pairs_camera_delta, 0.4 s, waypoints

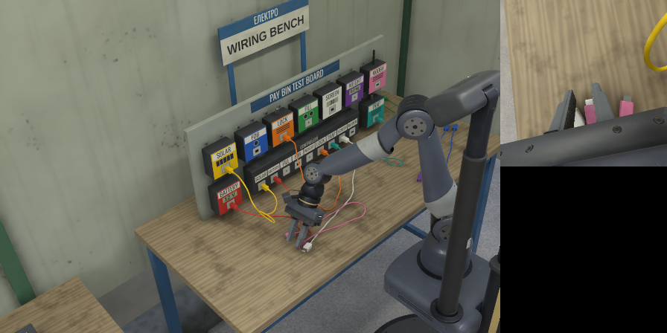R 136 226 1714, -29 92 25, -70 -38 60, 26. Base. Camera 1242, -8 -81 -58

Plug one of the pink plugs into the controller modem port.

position x=+1 y=+17 z=+13 rotation rx=-0.1 ry=-0.2 rz=-0.3 | base forward=+0 left=+0 turn_left=+0.0
